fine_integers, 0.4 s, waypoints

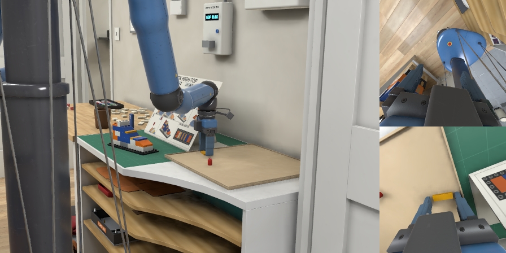R 532 -247 22, 0 0 -100, 78 63 0, 59. L 134 225 100, -9 -1 -100, 0 -100 1, 94. Base. Camera -1097 -796 451, 92 35 -19, 36 -93 1
53232,-24673,2189,-13514,-28348,-13,5870,13428,22509,9969,31240,-2,-1351,9400,0,0,0

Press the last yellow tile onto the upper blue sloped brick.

53324,-24656,2220,-13520,-28368,9,5470,13440,22505,9969,31239,-2,-1351,9400,-7,3,1
